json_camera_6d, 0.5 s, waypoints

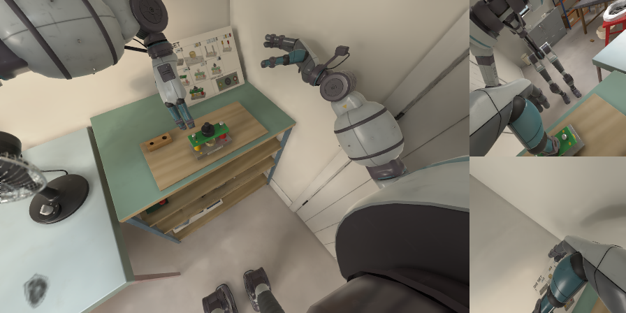R 111 -352 573, -98 -14 11, 18 -85 49, 119, tips 21 -14 152, 30 130 154, 6 130 155. L -178 -138 563, 1 43 90, -44 -81 39, 70, tips 21 -13 153, 30 -103 155, 5 -104 155. Base. Camera 653, 0 -55 -84
{"right": {"position": [0.111, -0.352, 0.573], "rotation": [-0.022, -0.500, -0.866, 0.177, -0.854, 0.489], "gripper": 0.119, "thumb": [0.021, -0.014, 0.152], "index": [0.030, 0.130, 0.154], "middle": [0.006, 0.130, 0.155]}, "left": {"position": [-0.178, -0.138, 0.563], "rotation": [-0.897, 0.406, -0.177, -0.443, -0.808, 0.388], "gripper": 0.070, "thumb": [0.021, -0.013, 0.153], "index": [0.030, -0.103, 0.155], "middle": [0.005, -0.104, 0.155]}, "base": [0.000, 0.000, 0.000]}

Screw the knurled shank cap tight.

{"right": {"position": [0.111, -0.353, 0.572], "rotation": [-0.022, -0.500, -0.866, 0.178, -0.854, 0.489], "gripper": 0.119, "thumb": [0.021, -0.014, 0.152], "index": [0.030, 0.130, 0.154], "middle": [0.006, 0.130, 0.155]}, "left": {"position": [-0.214, -0.120, 0.524], "rotation": [-0.829, 0.520, -0.207, -0.559, -0.760, 0.331], "gripper": 0.071, "thumb": [0.020, -0.012, 0.153], "index": [0.030, -0.103, 0.155], "middle": [0.006, -0.104, 0.155]}, "base": [0.000, 0.000, 0.000]}
